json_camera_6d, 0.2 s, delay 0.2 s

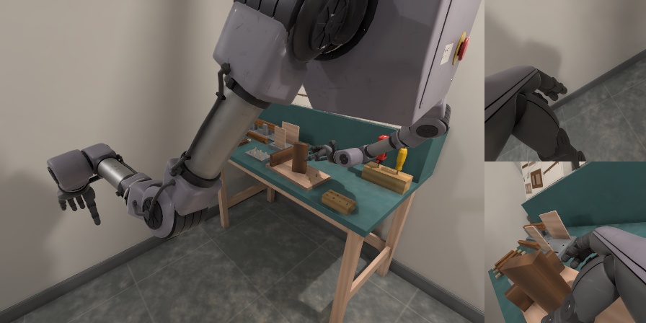R 325 -32 1193, -80 22 56, 43 -44 79, 79, tips 15 -2 124, 25 91 125, 5 91 125, -15 93 122, -36 86 110. L -455 152 736, 4 88 47, 70 31 -65, 96, tips 15 12 123, 26 -105 124, 5 -106 125, -16 -106 122, -40 -102 103. Base. Camera 669, -4 -88 -47
{"right": {"position": [0.325, -0.032, 1.193], "rotation": [-0.421, -0.870, -0.259, 0.432, -0.443, 0.785], "gripper": 0.079, "thumb": [0.015, -0.002, 0.124], "index": [0.025, 0.091, 0.125], "middle": [0.005, 0.091, 0.125], "ring": [-0.015, 0.093, 0.122], "little": [-0.036, 0.086, 0.110]}, "left": {"position": [-0.455, 0.152, 0.736], "rotation": [0.716, -0.354, 0.602, 0.697, 0.309, -0.647], "gripper": 0.096, "thumb": [0.015, 0.012, 0.123], "index": [0.026, -0.105, 0.124], "middle": [0.005, -0.106, 0.125], "ring": [-0.016, -0.106, 0.122], "little": [-0.040, -0.102, 0.103]}, "base": [0.000, 0.000, 0.000]}

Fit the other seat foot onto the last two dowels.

{"right": {"position": [0.308, -0.027, 1.204], "rotation": [-0.417, -0.873, -0.253, 0.442, -0.438, 0.783], "gripper": 0.047, "thumb": [0.015, 0.016, 0.124], "index": [0.023, 0.074, 0.125], "middle": [0.005, 0.074, 0.125], "ring": [-0.013, 0.075, 0.122], "little": [-0.034, 0.078, 0.109]}, "left": {"position": [-0.454, 0.152, 0.737], "rotation": [0.716, -0.355, 0.601, 0.697, 0.309, -0.647], "gripper": 0.096, "thumb": [0.015, 0.012, 0.123], "index": [0.026, -0.105, 0.124], "middle": [0.005, -0.106, 0.125], "ring": [-0.016, -0.106, 0.122], "little": [-0.040, -0.102, 0.103]}, "base": [0.000, 0.000, 0.000]}
